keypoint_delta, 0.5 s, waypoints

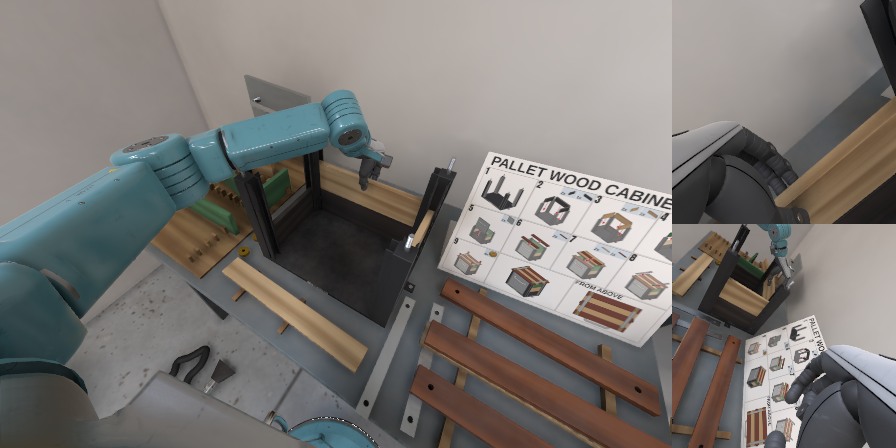R 573 220 31, 0 100 0, -49 0 87, 19, tips 17 23 106, 17 71 107, 6 44 74. L 79 388 481, 0 100 1, -50 1 -86, 22, tips 15 -28 125, 23 -65 126, 6 -65 125. Base. Head 20 49. Camera 559, 0 75 66, 100 0 0

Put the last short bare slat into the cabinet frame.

R500500500502500496498500504t500500500i500500500m500500500 L486463498498500496501500505t500501500i501499500m500498500 E499500
